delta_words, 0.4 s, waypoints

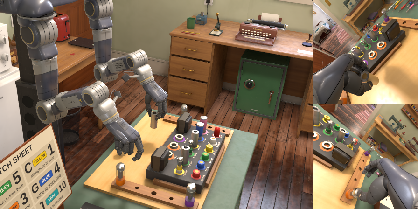R -55 766 1098, 0 100 0, 92 0 -39, 45, tips 15 17 124, 24 77 125, 6 77 125, -10 40 66, -21 39 59. L 34 771 1388, 0 100 0, -80 0 59, 22, tips 15 -29 124, 24 -66 125, 6 -66 125, -9 -40 62, -21 -39 56. Base. Camera 1754, 3 46 89, 100 -6 0

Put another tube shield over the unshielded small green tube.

R left 23 down 14 near 4 ccw 1t500500500i500500500m500500500r500500499l500500499 L right 65 up 36 near 64 tipaway 0 close 15t501486496i499506498m500508497r499500496l500500497
